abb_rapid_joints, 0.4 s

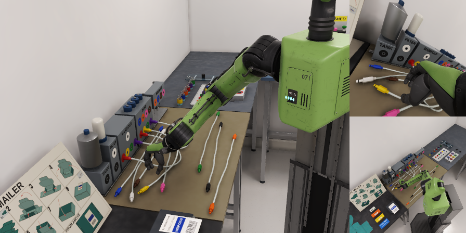R joints -26 49 119 -93 107, 313 -468 931, 8 -11 -99, 11 -99 12, 26, tips 15 26 124, 24 68 126, 6 67 125, -10 40 66. Torso joints 829. Base. Camera 973 540 1720, -55 -71 -43, -77 63 -6
MoveAbsJ [-25.5,49.3,118.6,-93.3,107.3], vmax, fine, tool0;
g_MoveTo 26.3;
Set_thumb [15.3,26.3,124.1];
Set_index [23.8,67.6,125.8];
Set_middle [6.5,67.4,125.0];
Set_ring [-9.8,40.0,66.1];
Set_torso [828.5];
Set_base [0.0,0.0,0.0];

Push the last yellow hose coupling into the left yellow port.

MoveAbsJ [-25.9,49.5,118.7,-93.1,107.7], vmax, fine, tool0;
g_MoveTo 26.1;
Set_thumb [15.3,26.2,124.1];
Set_ring [-9.8,40.0,66.2];
Set_base [0.0,0.0,2.7];
